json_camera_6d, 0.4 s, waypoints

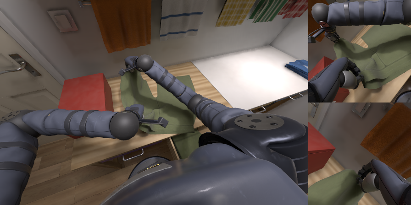R -147 -195 638, -21 28 94, -53 -84 13, 0, tips 16 47 121, 19 62 126, 3 58 125, -13 53 122, -27 55 109. L -62 85 486, 0 58 82, 2 82 -58, 0, tips 18 -48 121, 16 -61 126, 4 -56 125, -12 -51 122, -27 -53 109. Base. Head -25 55. Camera 724, 0 -57 -82
{"right": {"position": [-0.147, -0.195, 0.638], "rotation": [-0.824, 0.464, -0.325, -0.526, -0.840, 0.133], "gripper": 0.000, "thumb": [0.016, 0.047, 0.121], "index": [0.019, 0.062, 0.126], "middle": [0.003, 0.058, 0.125], "ring": [-0.013, 0.053, 0.122], "little": [-0.027, 0.055, 0.109]}, "left": {"position": [-0.062, 0.085, 0.486], "rotation": [1.000, -0.013, 0.009, 0.016, 0.818, -0.575], "gripper": 0.000, "thumb": [0.018, -0.048, 0.121], "index": [0.016, -0.061, 0.126], "middle": [0.004, -0.056, 0.125], "ring": [-0.012, -0.051, 0.122], "little": [-0.027, -0.053, 0.109]}, "base": [0.000, 0.000, 0.000], "head": [-0.437, 0.959]}

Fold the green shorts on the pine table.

{"right": {"position": [-0.198, -0.193, 0.636], "rotation": [-0.780, 0.515, -0.355, -0.581, -0.807, 0.105], "gripper": 0.000, "thumb": [0.020, 0.070, 0.107], "index": [0.020, 0.040, 0.117], "middle": [0.004, 0.049, 0.121], "ring": [-0.013, 0.054, 0.122], "little": [-0.027, 0.055, 0.109]}, "left": {"position": [-0.090, 0.081, 0.489], "rotation": [0.996, -0.072, 0.051, 0.088, 0.814, -0.574], "gripper": 0.000, "thumb": [0.020, -0.072, 0.107], "index": [0.020, -0.039, 0.117], "middle": [0.005, -0.046, 0.120], "ring": [-0.012, -0.051, 0.122], "little": [-0.027, -0.053, 0.109]}, "base": [-0.011, 0.000, -0.069], "head": [-0.436, 0.959]}
